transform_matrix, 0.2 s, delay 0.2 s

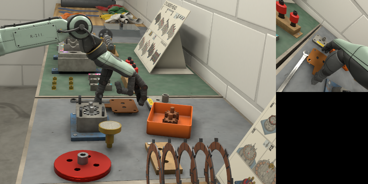R 517 360 32, 2 1 -100, 89 45 2, 115, tips 19 -13 148, 31 124 149, 8 125 150, -13 48 80. Camera 911 -761 452, -27 91 -31, 95 30 5
matrix: -0.449 0.893 0.020 0.517 0.893 0.449 0.011 0.360 0.001 0.022 -1.000 0.032; gripper: 0.115; thumb: 0.019 -0.013 0.148; index: 0.031 0.124 0.149; middle: 0.008 0.125 0.150; ring: -0.013 0.048 0.080

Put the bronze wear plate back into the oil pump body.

matrix: -0.449 0.893 0.021 0.517 0.894 0.449 0.012 0.360 0.001 0.024 -1.000 0.019; index: 0.031 0.124 0.150; ring: -0.014 0.048 0.079
